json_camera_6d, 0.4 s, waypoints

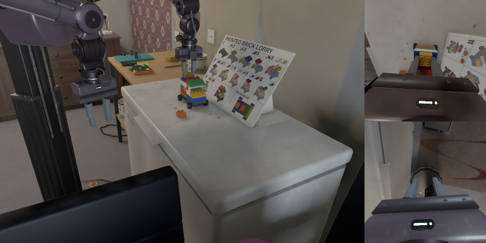R -241 -5 774, 0 89 46, -75 30 -59, 38. L 28 -209 1171, 0 89 46, 91 -19 37, 30. Base. Camera 475, 0 -89 -46
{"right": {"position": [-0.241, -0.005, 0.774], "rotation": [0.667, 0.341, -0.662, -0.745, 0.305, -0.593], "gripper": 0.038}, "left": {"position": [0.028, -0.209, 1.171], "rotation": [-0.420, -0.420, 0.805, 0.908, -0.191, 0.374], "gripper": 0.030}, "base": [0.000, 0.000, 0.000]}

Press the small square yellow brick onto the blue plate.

{"right": {"position": [-0.242, -0.006, 0.774], "rotation": [0.667, 0.340, -0.663, -0.745, 0.305, -0.593], "gripper": 0.038}, "left": {"position": [0.028, -0.209, 1.172], "rotation": [-0.428, -0.417, 0.802, 0.904, -0.195, 0.381], "gripper": 0.043}, "base": [0.000, 0.000, 0.000]}
